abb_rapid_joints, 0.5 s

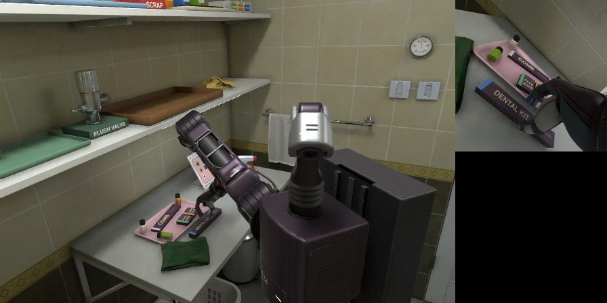R joints 148 52 93 120 120 55 34, 108 -559 895, 0 0 -100, 64 -77 0, 35, tips 12 16 105, 20 63 105, 6 63 106, -8 33 54, -18 33 49. Torso joints 642. Base. Camera 368 444 1564, -32 -87 -37, -93 36 -4
MoveAbsJ [148.0,51.9,93.0,119.5,120.0,55.2,34.4], vmax, fine, tool0;
g_MoveTo 35.0;
Set_thumb [12.0,15.8,104.7];
Set_index [19.9,63.2,105.4];
Set_middle [5.7,63.5,105.5];
Set_ring [-8.5,33.4,54.3];
Set_little [-17.9,33.0,48.7];
Set_torso [642.1];
Set_base [0.0,0.0,0.0];

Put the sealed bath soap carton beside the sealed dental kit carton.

MoveAbsJ [148.3,52.8,93.2,112.4,114.3,53.2,39.7], vmax, fine, tool0;
g_MoveTo 61.6;
Set_thumb [13.0,0.7,104.7];
Set_index [20.0,78.3,105.4];
Set_middle [5.7,78.5,105.5];
Set_ring [-8.5,33.5,55.8];
Set_little [-17.5,32.9,49.1];
Set_base [-0.1,0.1,0.0];
